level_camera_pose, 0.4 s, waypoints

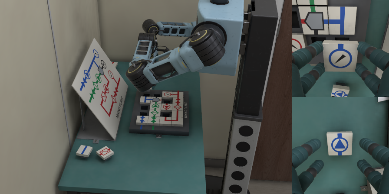R 18 947 1656, 0 100 0, -28 0 -96, 53, tips 18 -35 130, 19 34 131, -19 34 131, -19 -34 131. L -1 934 1492, 0 100 0, -100 0 9, 43, tips 19 30 130, 19 -29 131, -19 -30 131, -19 29 131. Base. Camera 1808, 0 56 83, 100 1 0
R505737664500600500472500404053t500500500i500500500m500500500r500500500 L500733623500600500400500509043t500500500i500500500m500500500r500500500 B500500500

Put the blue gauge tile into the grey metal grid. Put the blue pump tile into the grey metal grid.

R504737665500600500472500404052t500501500 L499734623500600499400500509028t500485496i500524493m500524492r500476493
